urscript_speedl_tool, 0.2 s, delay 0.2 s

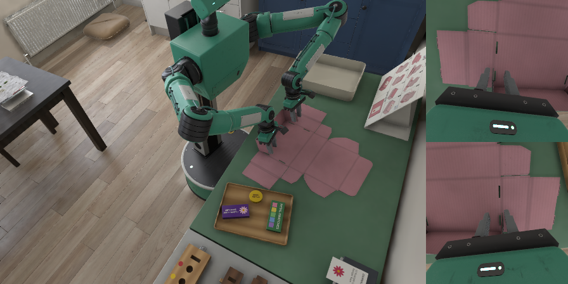R 156 1074 819, 22 97 -13, -51 0 -86, 33. L 295 1070 998, 18 97 -18, -71 0 -71, 33. Base. Camera 1135, -8 77 63, 99 11 0

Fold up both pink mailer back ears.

speedl(in_tool([0.189, 0.126, 0.044, 0.07, -0.56, 0.27]), a=5) # right
rq_move(72) # right
speedl(in_tool([0.186, -0.124, 0.038, -0.06, -0.52, -0.27]), a=5) # left
rq_move(73) # left
set_base([0.000, 0.000, 0.00])
